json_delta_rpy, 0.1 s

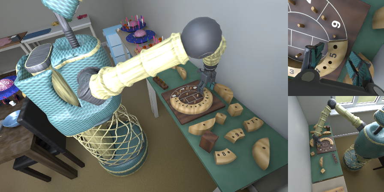R 759 -227 64, 0 -1 -100, 100 3 0, 77. Base. Camera 197 -810 803, 14 69 -71, 93 -33 -15

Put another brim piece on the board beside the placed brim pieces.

{"arm": {"position": {"x": 2.3, "y": -12.5, "z": 15.6}, "rotation": {"roll": 0.4, "pitch": -0.1, "yaw": -5.0}, "grip": 0.74}}
